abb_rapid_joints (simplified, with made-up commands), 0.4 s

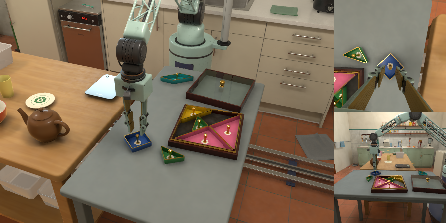R joints -5 50 73 0 57 5, 969 79 88, -1 0 -100, 0 -100 0, 40. Torso joints 52. Camera 1854 556 892, -75 -29 -59, -37 93 1
MoveAbsJ [-4.8,49.8,73.2,0.0,57.2,5.0], v10, fine, tool0;
g_MoveTo 39.8;
Set_torso [52.2];

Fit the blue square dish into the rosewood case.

MoveAbsJ [-4.8,50.2,74.2,0.2,55.4,5.0], v30, fine, tool0;
g_MoveTo 29.8;
